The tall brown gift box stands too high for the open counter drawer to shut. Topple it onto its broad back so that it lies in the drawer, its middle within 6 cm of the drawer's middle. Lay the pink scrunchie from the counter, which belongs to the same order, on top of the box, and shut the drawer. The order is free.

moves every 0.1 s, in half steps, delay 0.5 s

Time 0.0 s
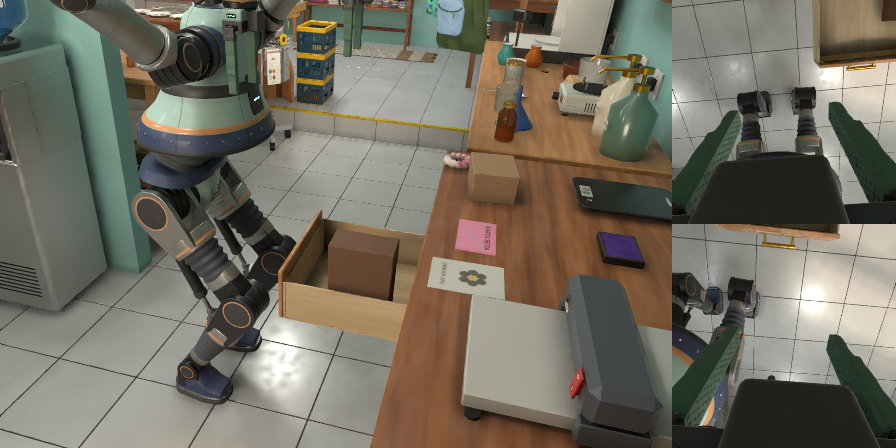C530 R456577515499600500474500404080e390531497 L512570569500600500474500404080e491524636

hold
R510510493
R527526484
R546542472
R560554463
R569562459
R571566458
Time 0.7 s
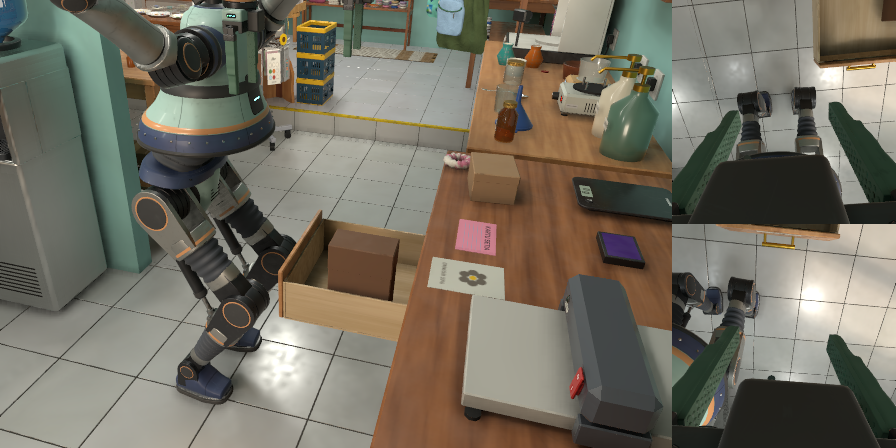C530 R457577515499600500474500404080e390531496 L512570569500600500474500404080e491524636

R571564458
R571564458e567498495
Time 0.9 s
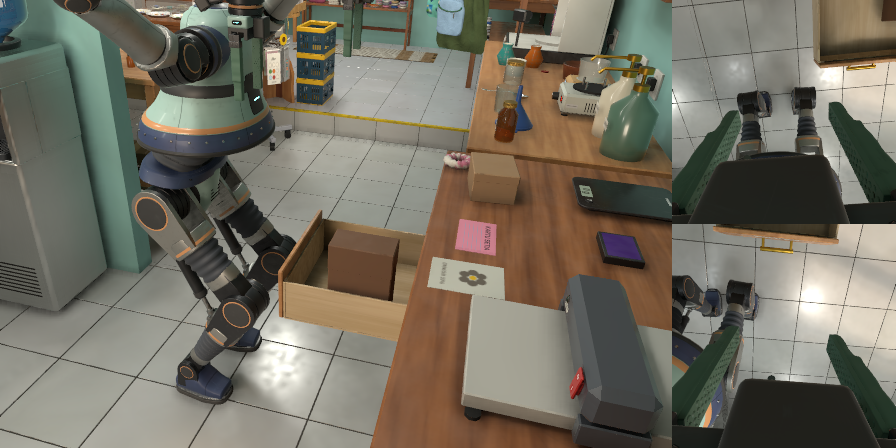C530 R462582512499600500474500404080e394531495 L512570569500600500474500404080e491524636

R572566456
R572564456
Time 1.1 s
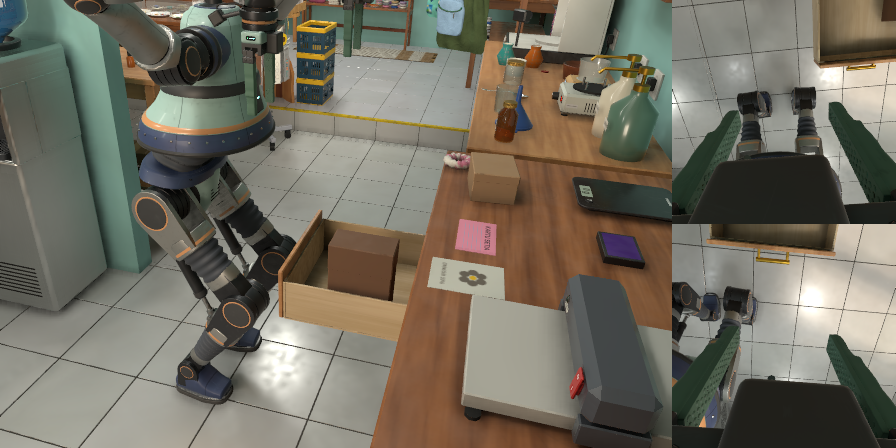C530 R469588508499600500473500404080e400531493 L512570569500600500474500404080e491524636

R572564456
R572564456e572530491
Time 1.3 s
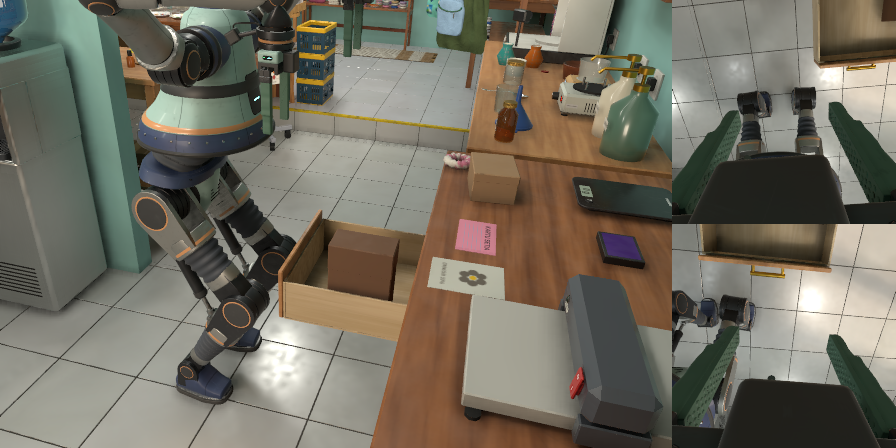C530 R477595503499600500473500404080e408531492 L512570569501600500474500404080e491524636

R573562458499500496500e571540492
R573564458e572542497
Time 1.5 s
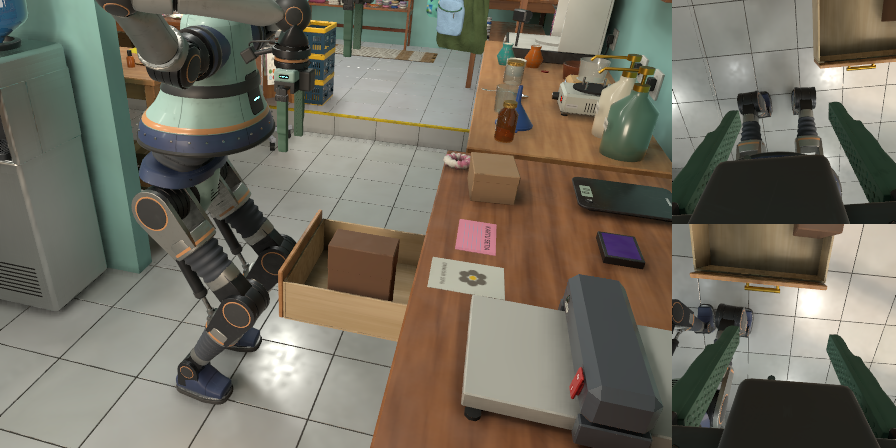C530 R485602498498600500473500404080e416531491 L512570569501600500474500404080e491524636

R570564456
R569562457
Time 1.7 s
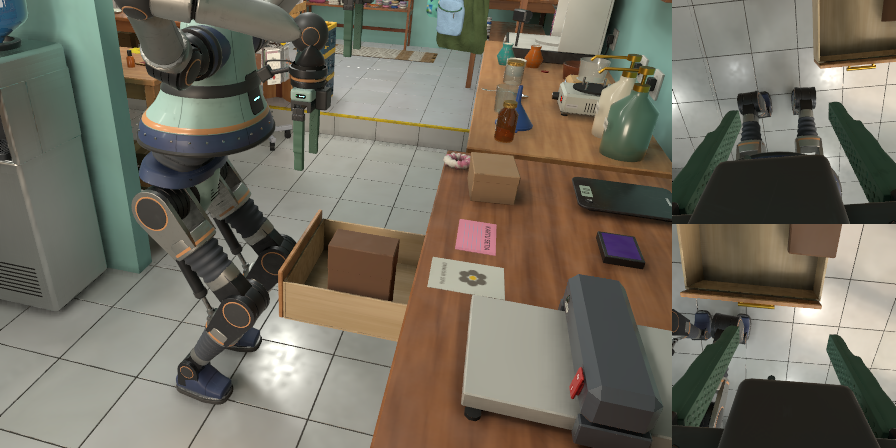C530 R493609494498600500473500404080e424533491 L512570569501600500474500404080e491524636

R560552463
R546538474
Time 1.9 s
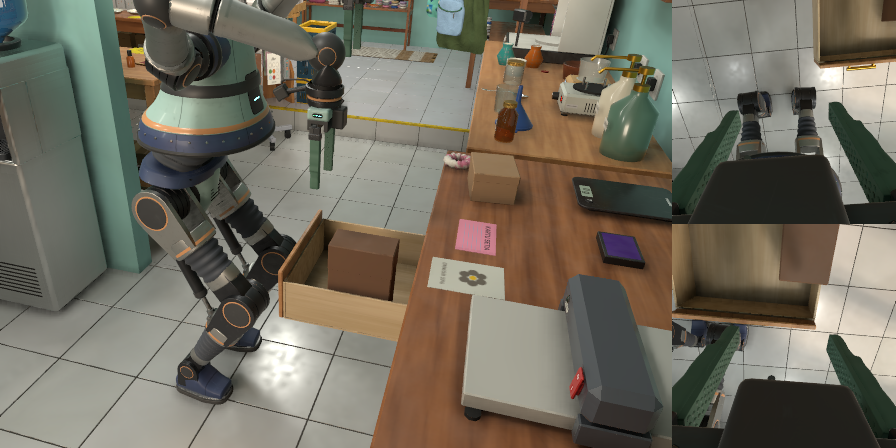C530 R500616489499600500473500404080e432537490 L512570569501600500474500404080e491524636

R529522485e523530501
Re505516496
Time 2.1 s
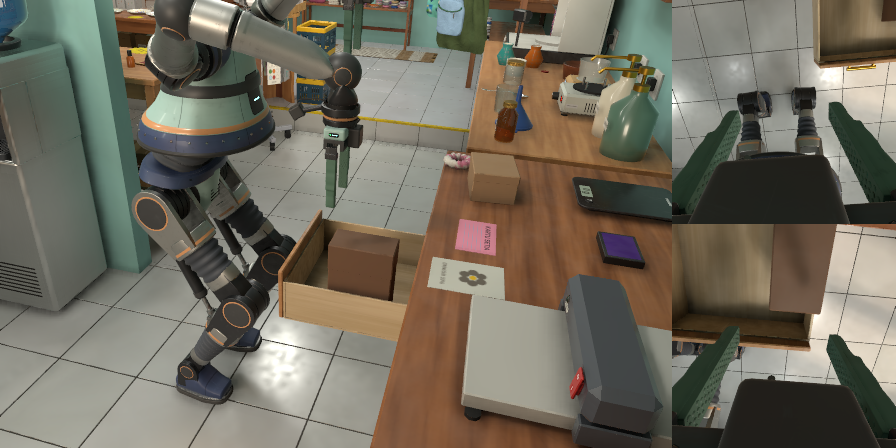C530 R508623484499600500473500404080e441542490 L512570569501600500474500404080e491524636

hold
hold
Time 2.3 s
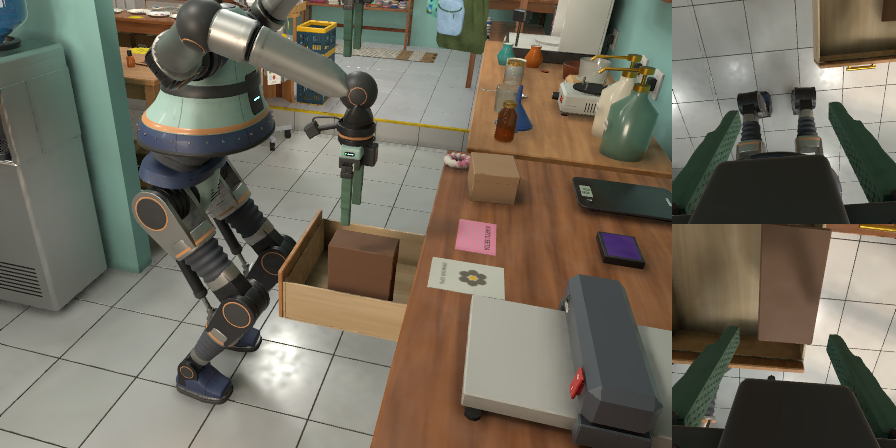C530 R514629480499600501473500404080e448547492 L512570569500600500474500404080e491524636

R500502500
R502518501
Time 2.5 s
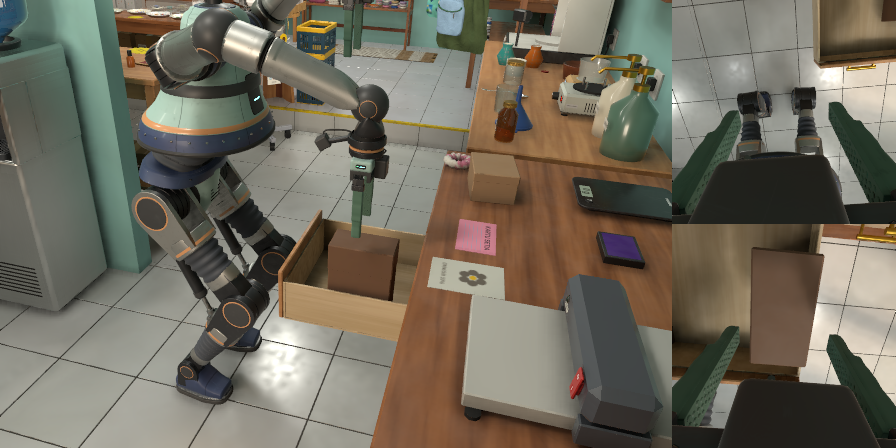C530 R518632479500600501474501404080e452550492 L512570569500600500474500404080e491524636

R504534505
R504542505
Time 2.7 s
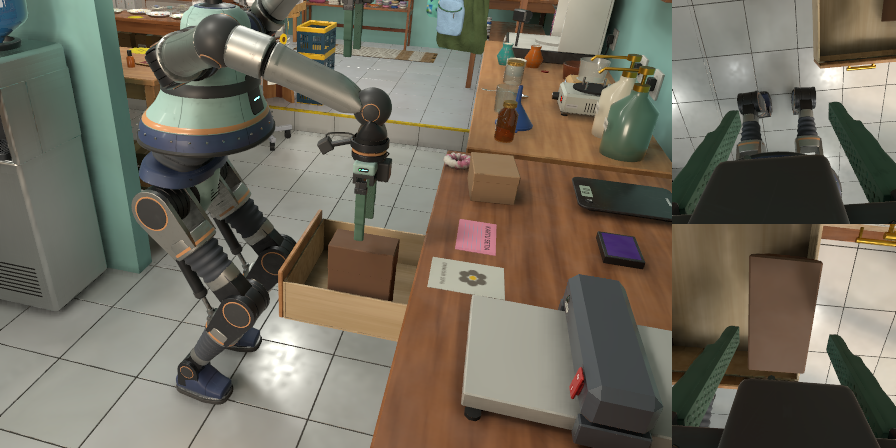C530 R518632479500600500473500404080e451551492 L512570569500600500474500404080e491524636

R501542504
R501540502
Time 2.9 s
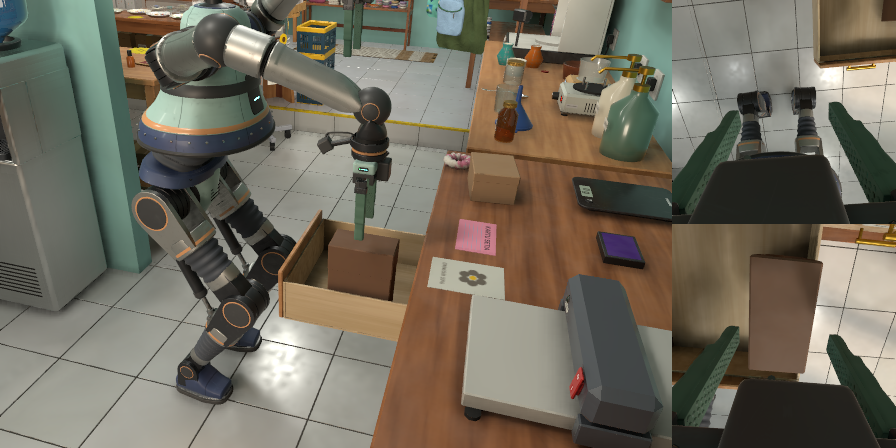C530 R518632479500600500473500404080e451551492 L512570569500600500474500404080e491524636

R502536506
R508522527
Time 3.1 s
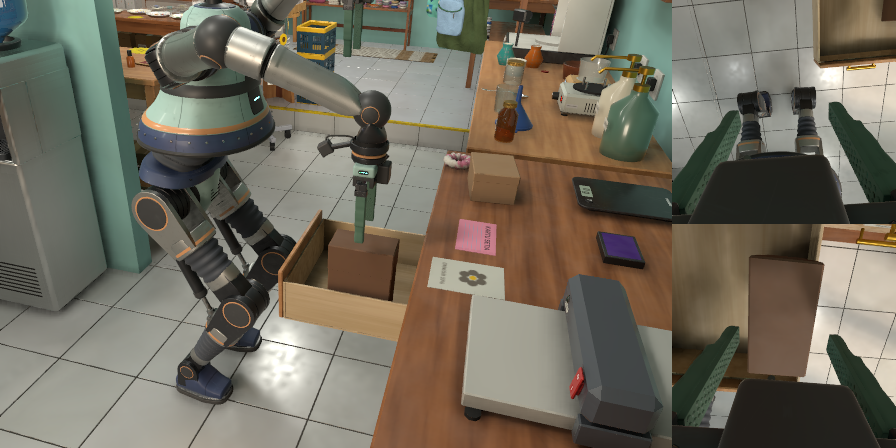C530 R519636479500600500473500404080e453552492 L512570569500600500474500404080e491524636

R513506550
R516498562
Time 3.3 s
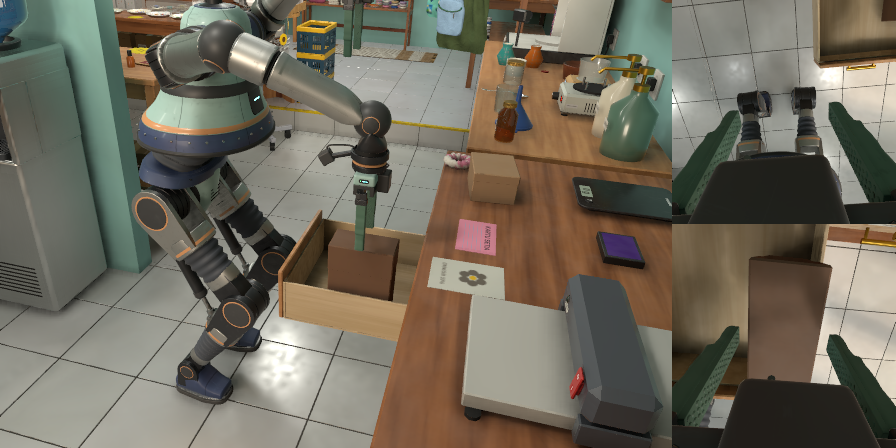C530 R519640479500600500473500404080e454554492 L512570569500600500474500404080e491524636

R517496564e515492514
R516494562e515492514
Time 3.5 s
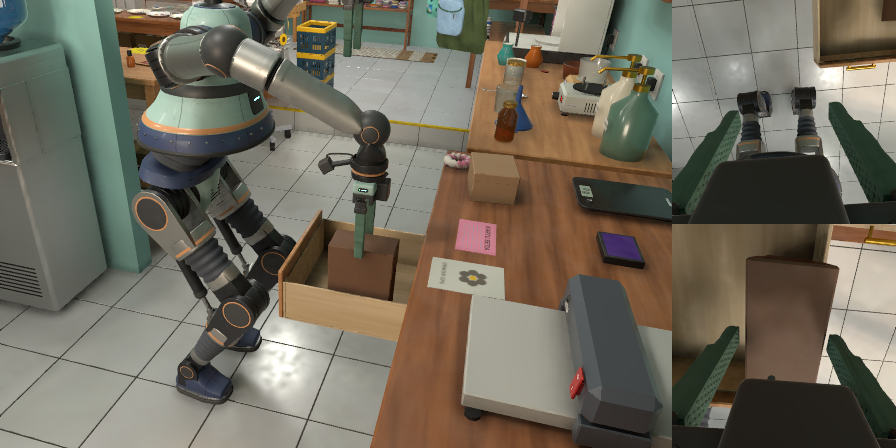C530 R519644480500600500473500404080e455556492 L512570569500600500474500404080e491524636

R512488563e513488515
R500470563e498476509
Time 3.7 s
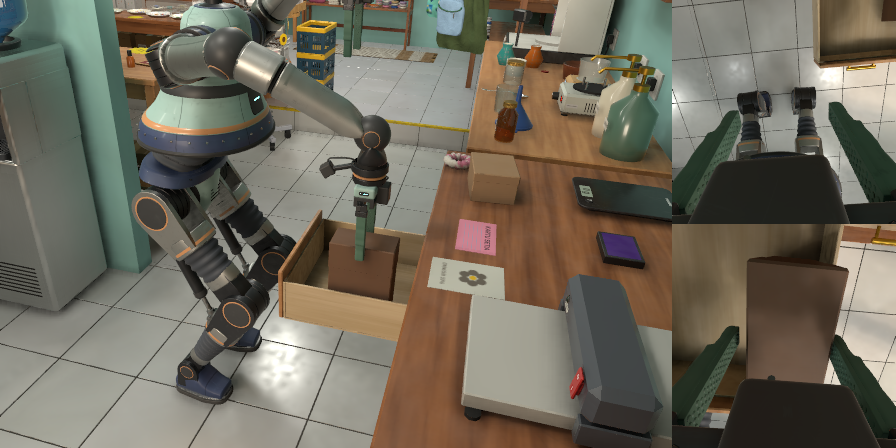C530 R520645485500600500473500404080e456555493 L512570569500600500474500404080e491524636

R488454558e485474498
R484454544e480474496
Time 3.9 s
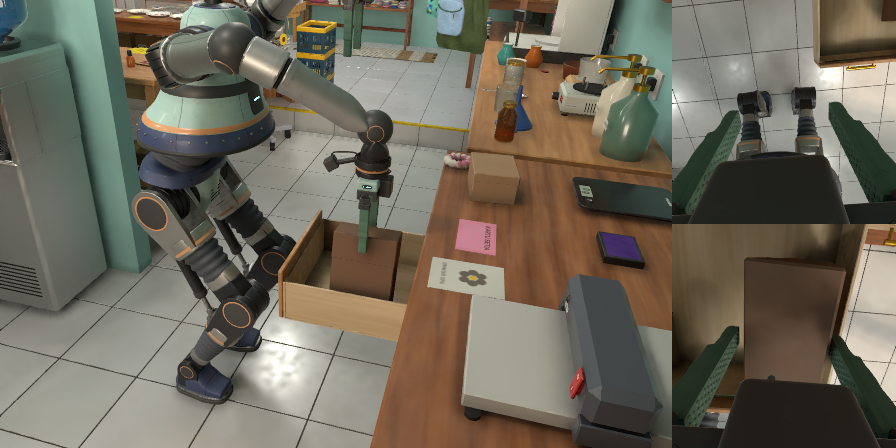C530 R522645492500600500473500404080e458554495 L512570569500600500474500404080e491524636

R486466531e485480498
R492482515
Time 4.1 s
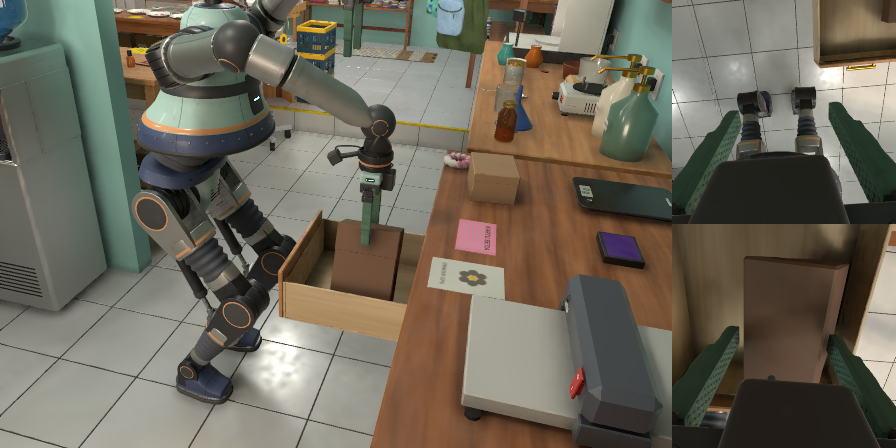C530 R524644499500600500473500404080e459553497 L512570569500600500474500404080e491524636

hold
R500500500
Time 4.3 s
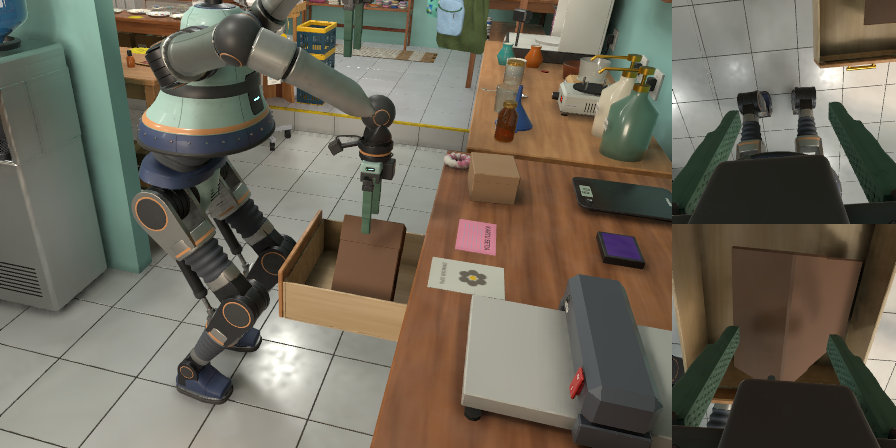C530 R522639505500600499473500404080e458550497 L512570569500600500474500404080e491524636

hold
R496500499 L504500501
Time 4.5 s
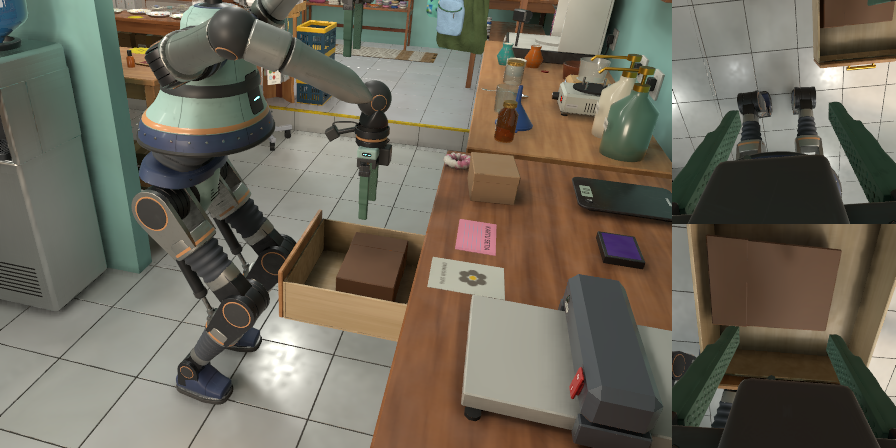C530 R521635508500600499473499404080e456547497 L512570569500600500474500404080e491524636

R476506497499500498500 L524502505496504495500
R455512495501500496500 L551506510495508489500
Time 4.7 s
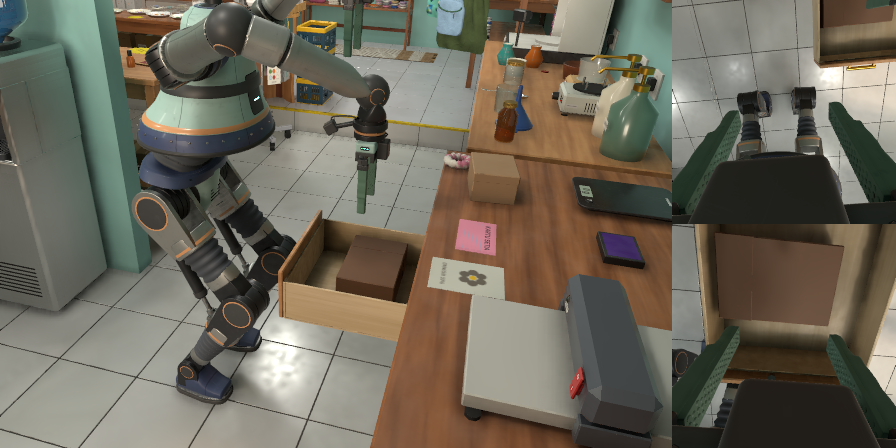C530 R520634509500600499473500404080e456547497 L512570569500600500474500404080e491524636

R435516492500500494500 L577514515491512484500
R422520490498500492500 L593524518488516481500e528510538
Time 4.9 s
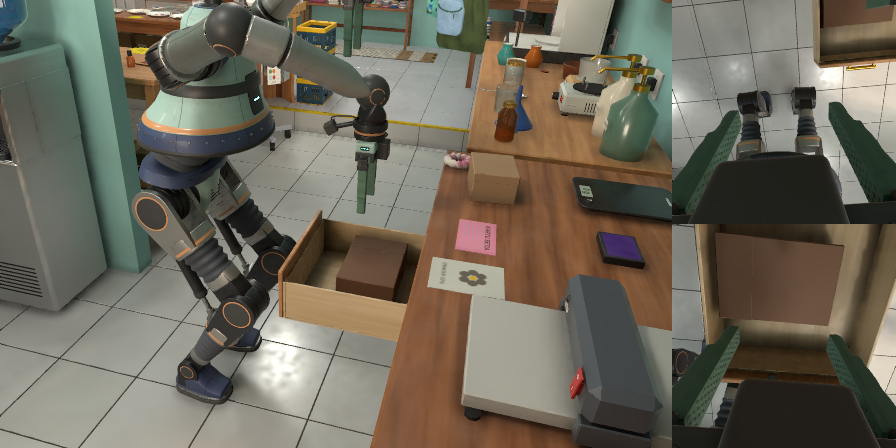C530 R520634509500600500473500404080e456547497 L512570569500600500474500404080e491524636

R418520491498500492500 L597538519487518479500e530512545
R419520493498500492500 L591550517487518479500e533516547
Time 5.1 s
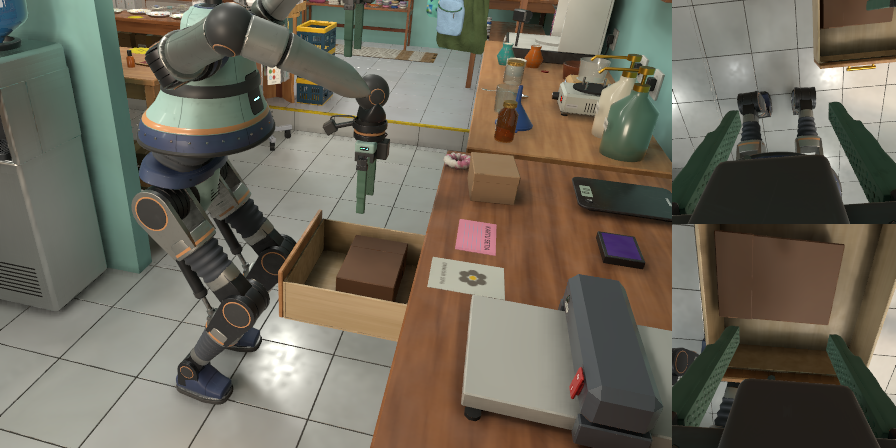C530 R518635508501600499473499404080e454547496 L515570570502600499472500404080e492524637

R418520491500500492500 L583562513487518479500e533522549
R417520489500500492500 L577572513487516479500e533528547
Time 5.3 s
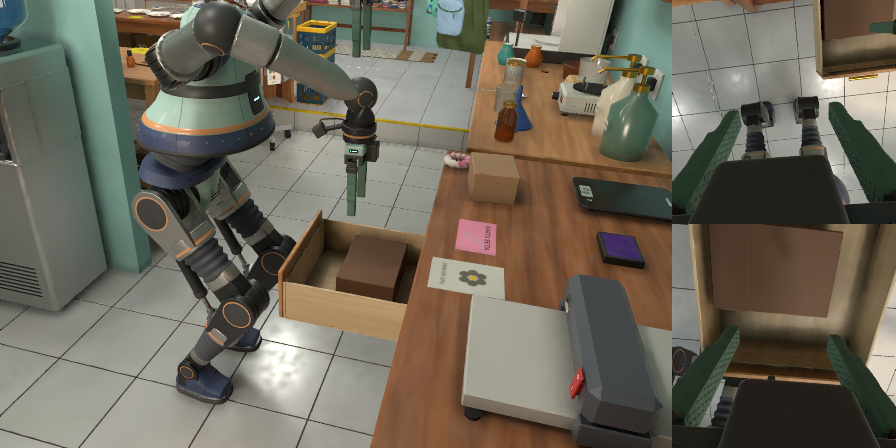C530 R512637507503600499473500404080e448546492 L522571571507600496468499405080e495525640

R417522489498500492500 L572576512487516479500e530532545
R422524490498500492500 L568576511488516481500e529534542
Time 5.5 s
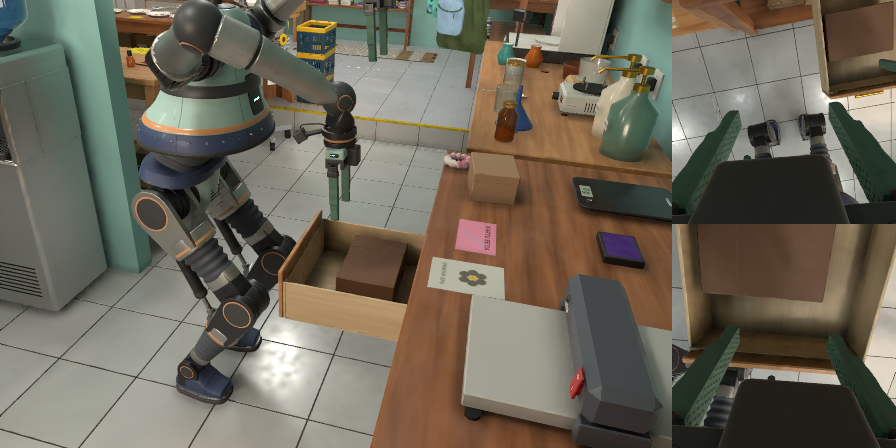C530 R503639506506600498473500404080e439545488 L533575573514598491462497408080e498526644

R437532491498500494500 L562570511489514483500e525532534
R452538493496500495500 L555562509491514484500
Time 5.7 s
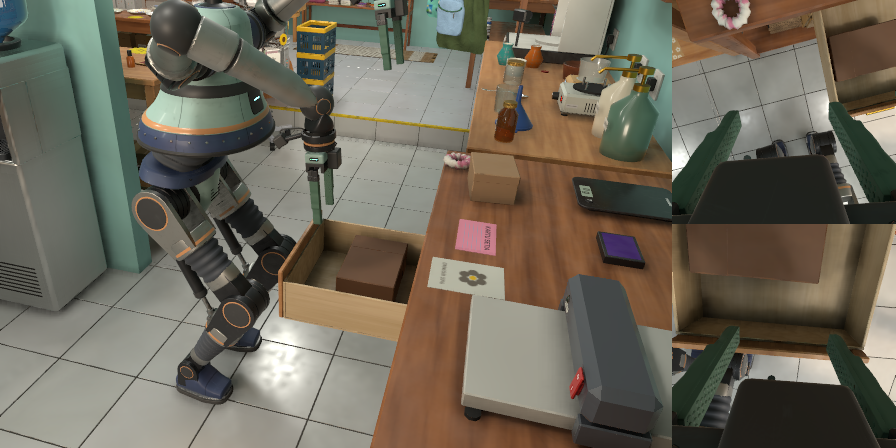C530 R494641505510599497473500404080e430546485 L542582575521597485455496411080e501529649

R465548494496500493500 L555564511490514482500
R479558494498500492500 L562570511488514481500
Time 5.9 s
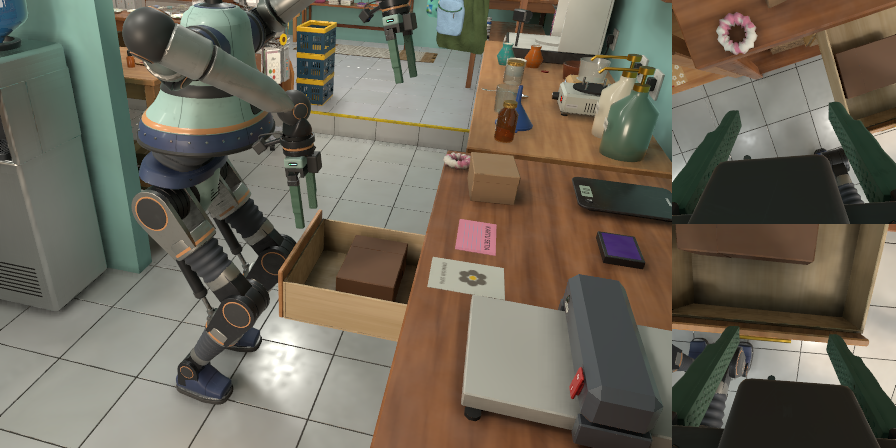C530 R485644504513599497473500404080e419550481 L550590576527594479450496414080e505532654

R492562494498498492500e476568497 L566576512488514481500
R502556493498500494500 L565576510488516481500
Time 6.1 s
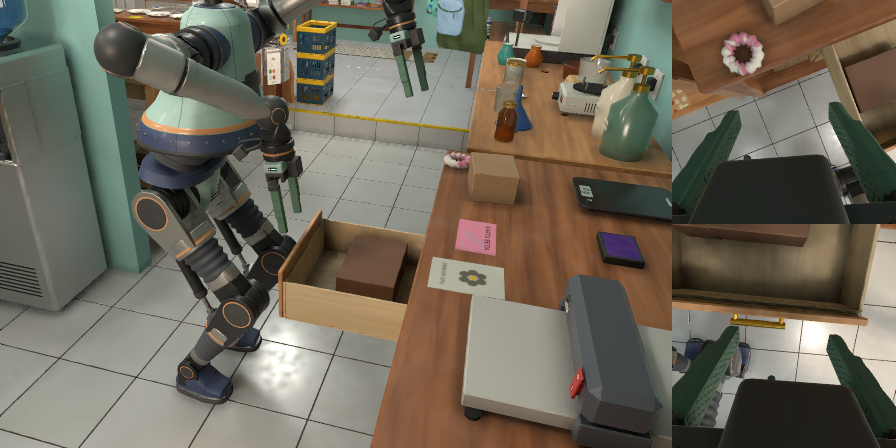C530 R478647503516599496473501404080e409557479 L557598577532591474444495417080e508536658

R507540494 L557566508489514483500e519550515
R503520497 L544548508492510486500e513538509
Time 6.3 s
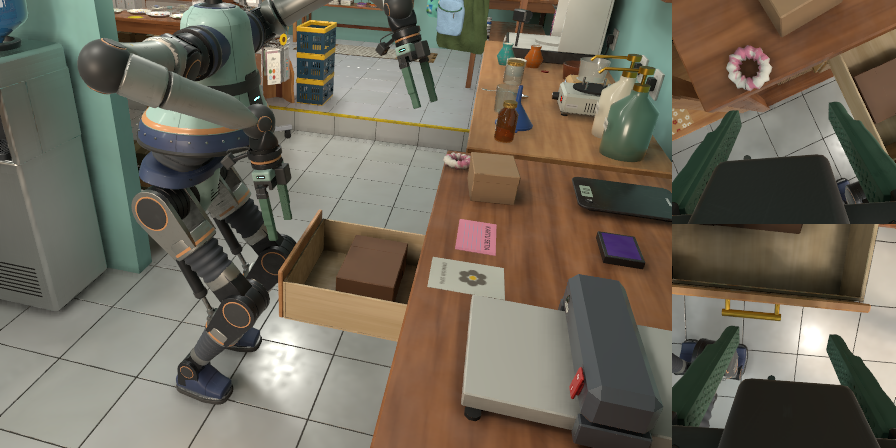C530 R474652502519598495473500404080e404563479 L563605578536588469440497420080e510540660

R502504499498500499500 L529528506495506491500e507524504
L513514502
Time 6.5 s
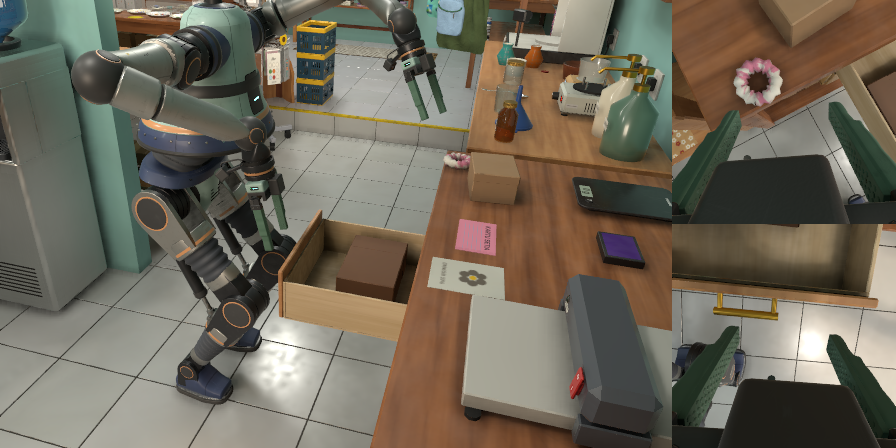C530 R473659501522597494474500403080e402569478 L570613580540584463435498424080e513546663

hold
hold
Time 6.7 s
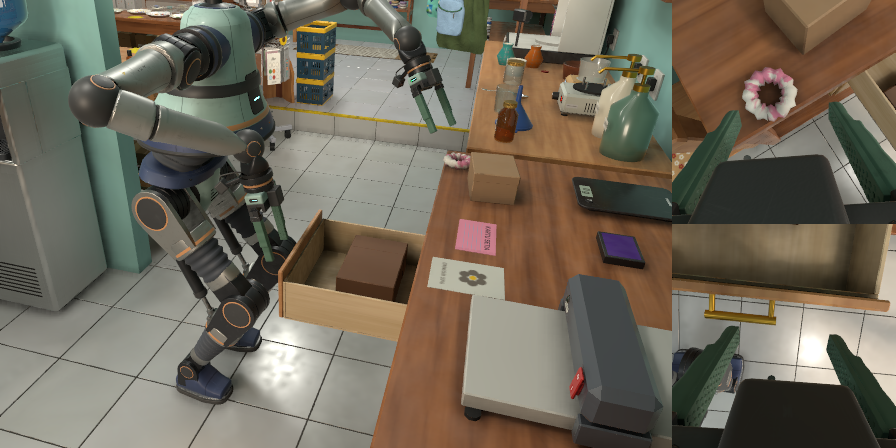C530 R474664501523597494474501404080e397581479 L576621580543579457431499428080e515552665

hold
L506518492
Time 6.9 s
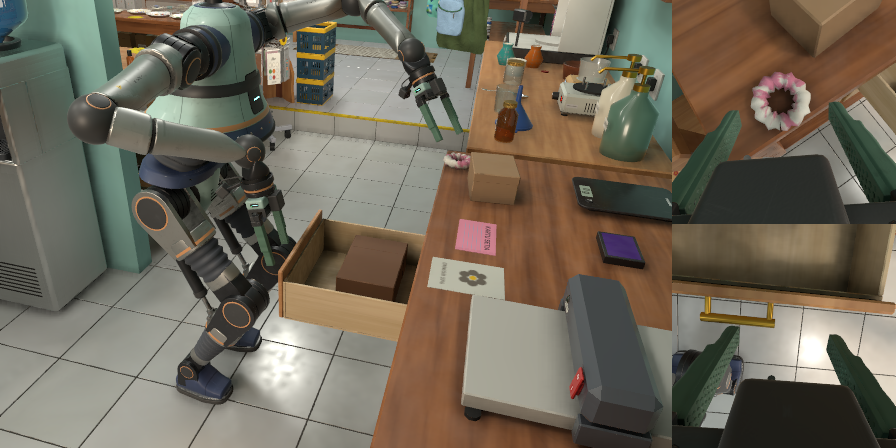C530 R474664501523597494474500404080e397584480 L579624581545577455429500430080e516555665

L514536485
L516546483
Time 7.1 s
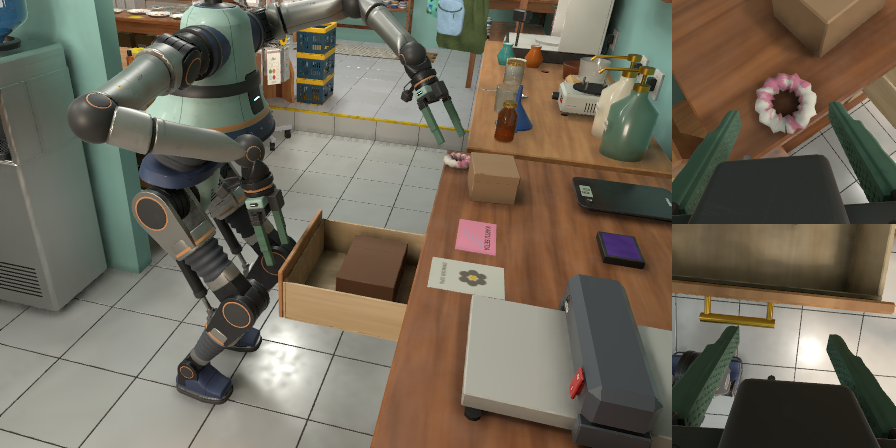C530 R474664501524597493474500404080e397583480 L580625581545577454429500430080e516555665

L514542485
L511538488
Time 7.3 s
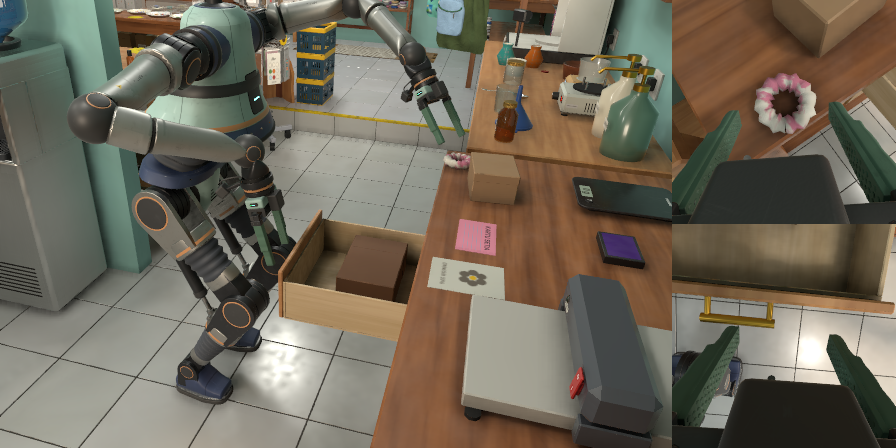C530 R474664501524597493474500404080e397583480 L580625581545577454429500430080e516555665

L510532491
L505520494
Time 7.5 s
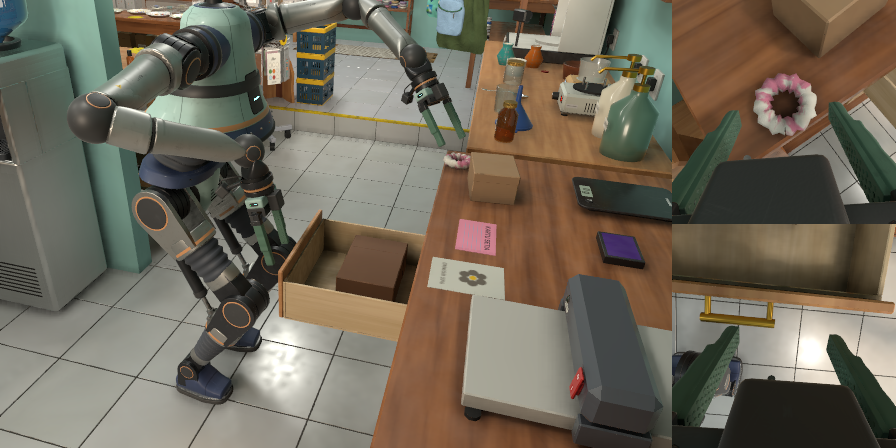C530 R474664501524597493474500404080e397583480 L581629580545577454429500430080e517558663

hold
hold
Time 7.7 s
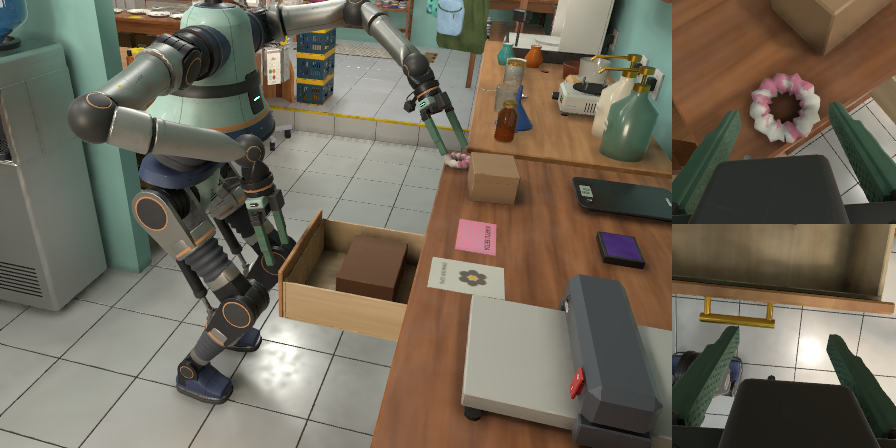C530 R474664501523597493474500404080e397583480 L582633578545577454429500430080e518562660

L500500500500500500460
L502500499500500500460
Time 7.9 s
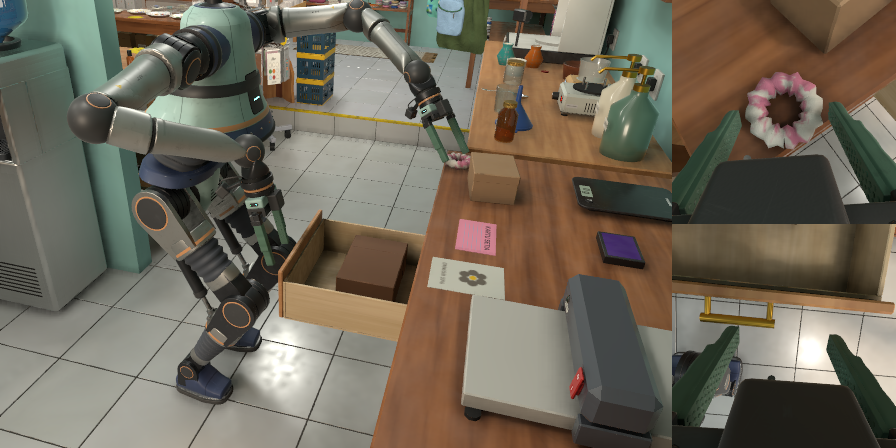C530 R474664501523597493474500404080e397583480 L583637577545577454429500430080e518565659

L500500500500500500460
L500500500500500500464
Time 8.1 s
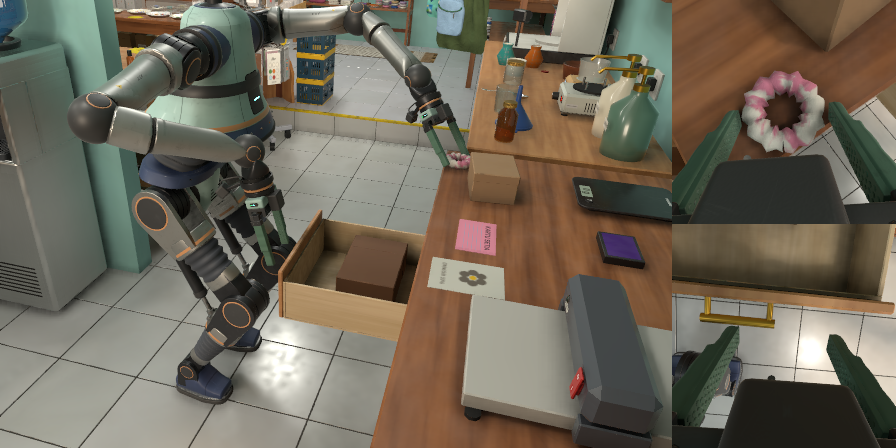C530 R474664501524597493474500404080e397583480 L584638577545577454429500430080e518565658

L498496501
L494478493e496478495
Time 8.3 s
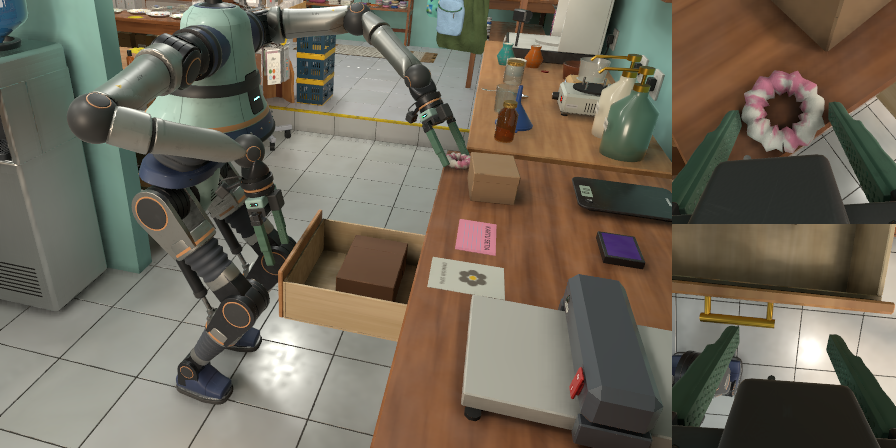C530 R474664501523597493474500404080e397583480 L584638577545577454429500430078e518565658

L484456482
L466446462500502500500
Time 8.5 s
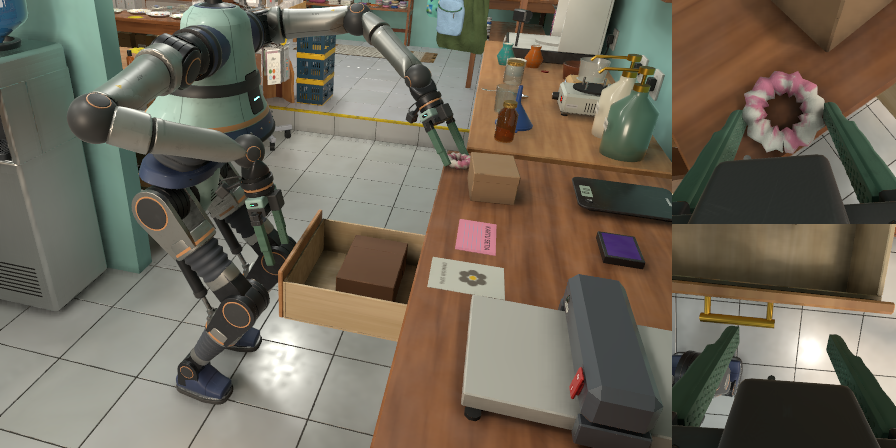C530 R474664501523597493474500404080e397583480 L584638577545577454429500430068e518565658

L449452446500506500500
L436472433500508500500
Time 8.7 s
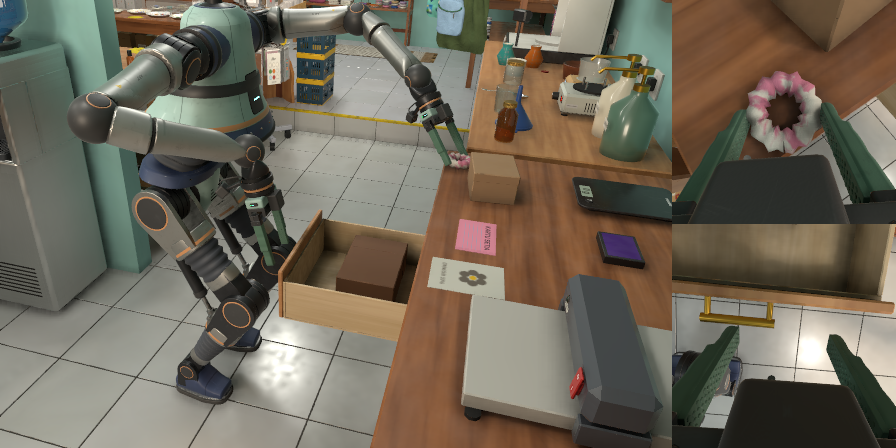C530 R474664501523597493474500404080e397583480 L584638577545577454429500430061e518565658

L430492425500510500500e488480453
L424500420500512500500e487484448
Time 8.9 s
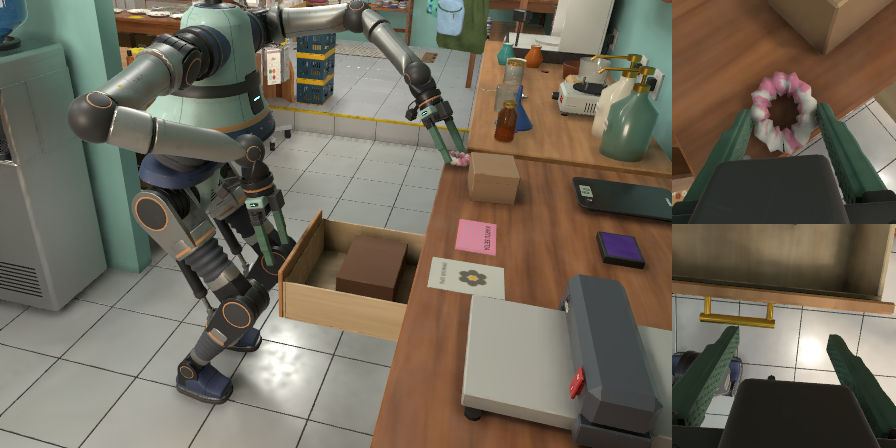C530 R474664501524597493474500404080e397583480 L582633575545577454429500430054e518561657

L427500422500512500500e484488446
L427500423500510500500
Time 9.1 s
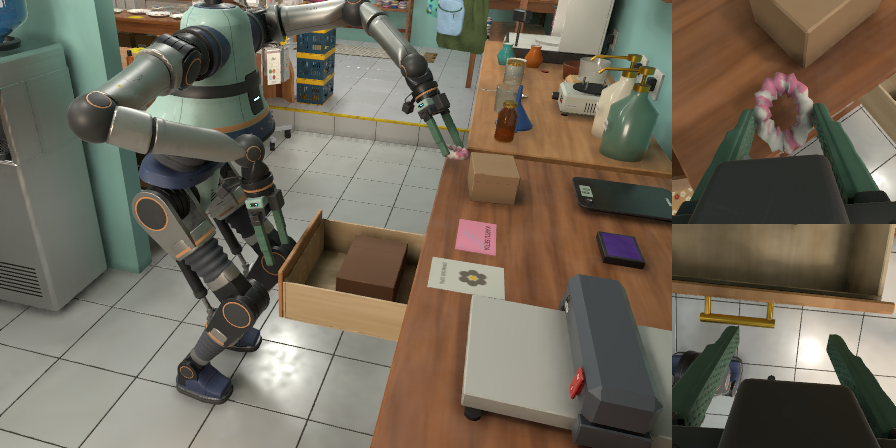C530 R474664501523597493474500404080e397583480 L577628569544577453427500431049e516557655

L427500423500510500500
L427500423500510500494
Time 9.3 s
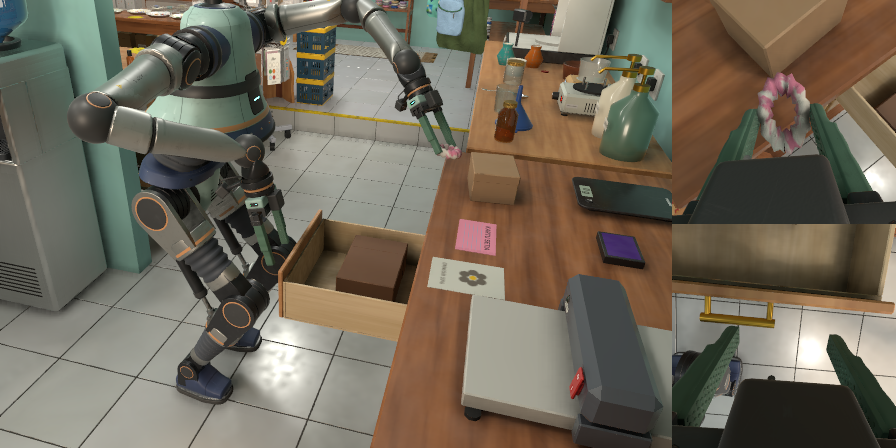C530 R474664501523597493474500404080e397583480 L569627561543577452425500434043e515555650

L427502422499512502500e476504440
Re496508501 L427508422498512501500e474508441
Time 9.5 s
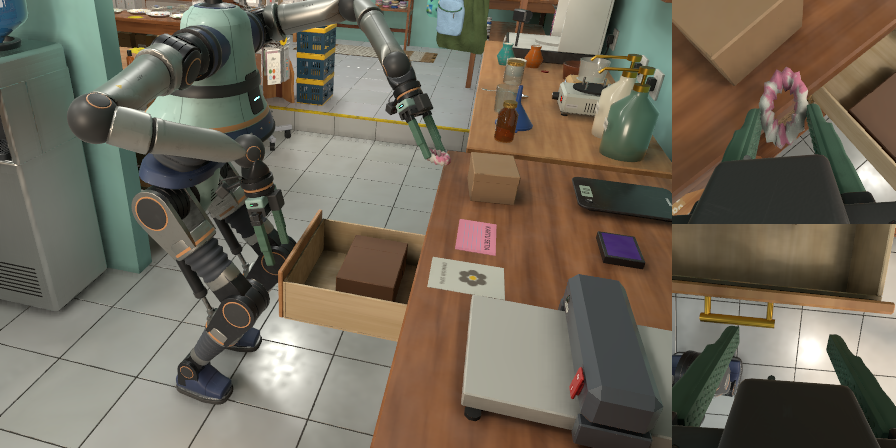C530 R474664501523597493474500404080e397583480 L561626553541576450422500437040e514554645

L427516423500512500500e480530446
L433536430500510500500e488560451
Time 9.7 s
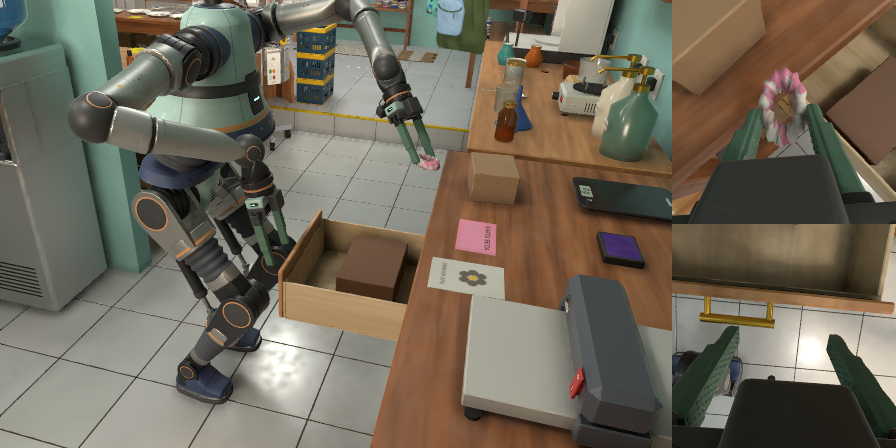C530 R474664501523597493474500404080e397583480 L553626544539577449420501440039e512554639

L445558441500508500500e490578459
L461580459498506501500e492586467
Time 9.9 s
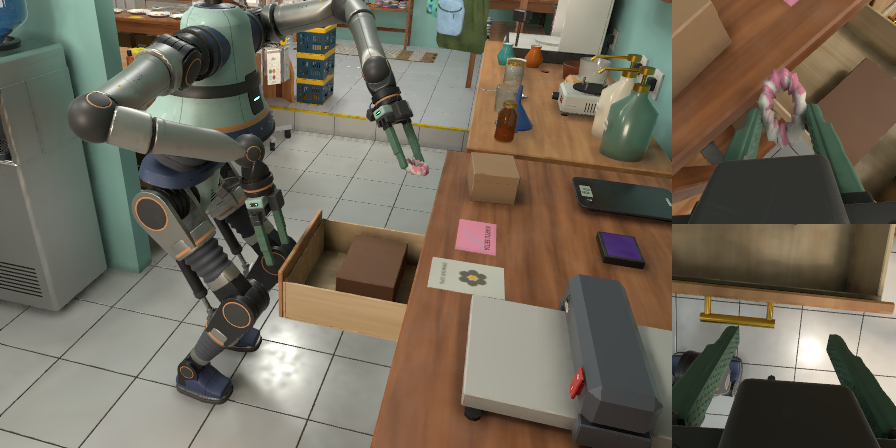C530 R474664501523597493474500404080e397583480 L546627536536577447417500444039e509554632

L478594475e489590478
L493602490e490594486
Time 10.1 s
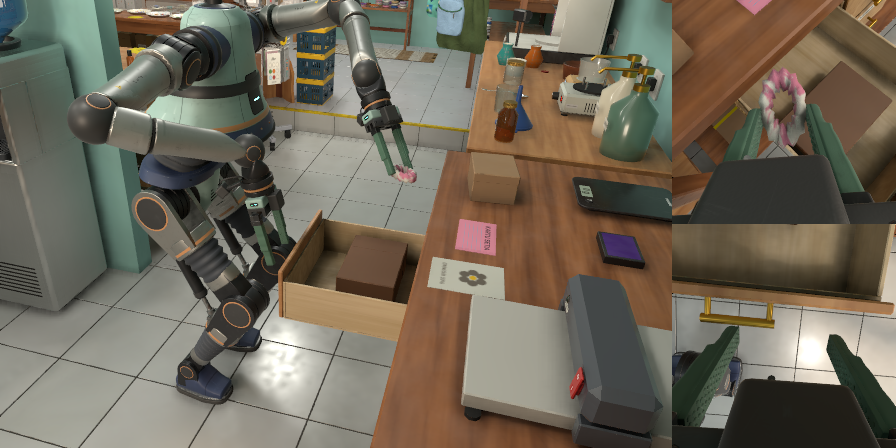C530 R474664501523597493474500404080e396584480 L538628528534577446415500447039e507557626

L499602498e486586494
L500588500499500498500e481570493
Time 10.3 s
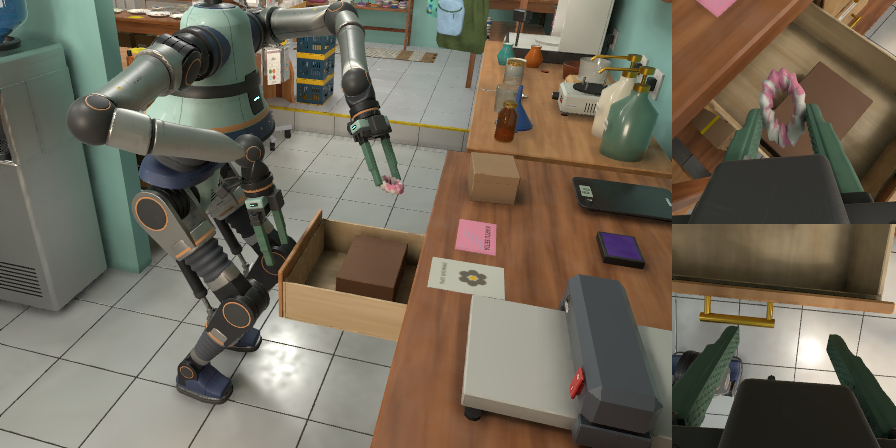C530 R474664501523597493474500404080e396584480 L531634521532577445413500450038e506565621

L500574500e479560492
L500554500e482548495
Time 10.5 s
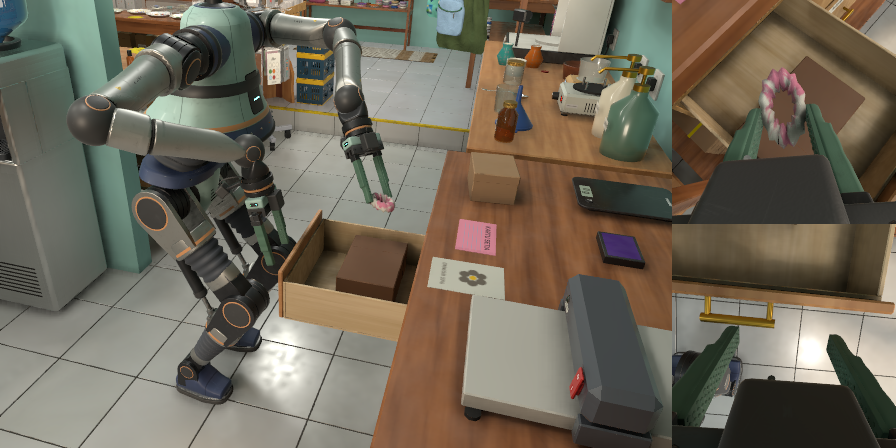C530 R474664501523597493474500404080e396584480 L529644518531577444413499451038e504575619

L500536500e486534496
L500518500
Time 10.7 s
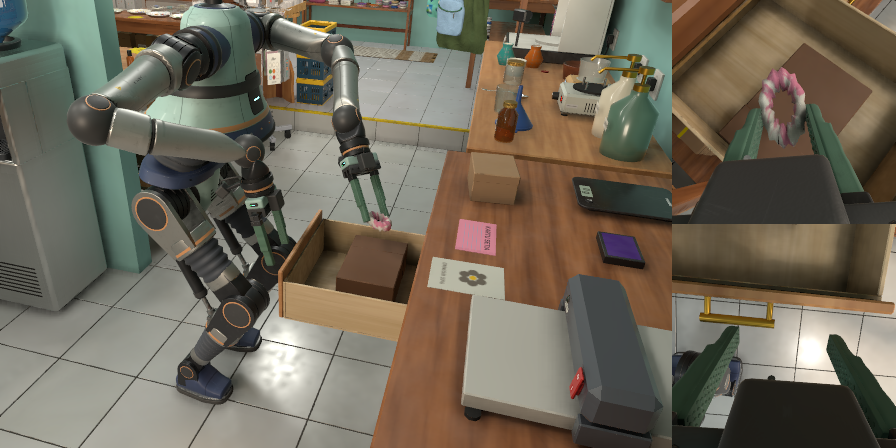C530 R474664501523597493474500404080e396584480 L529656518531577444413499451038e503585618

hold
hold
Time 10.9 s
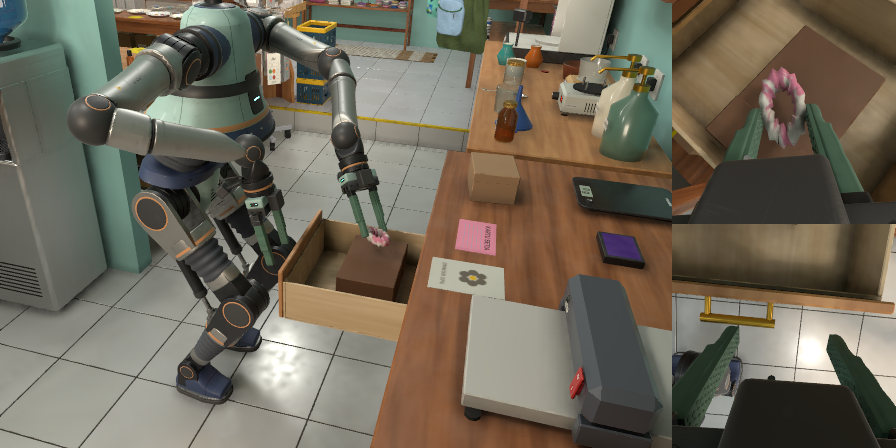C530 R474664501523597493474500404080e396584480 L529664518531577444413500451038e501591617

L501502502502500499540
L501502502502500499540
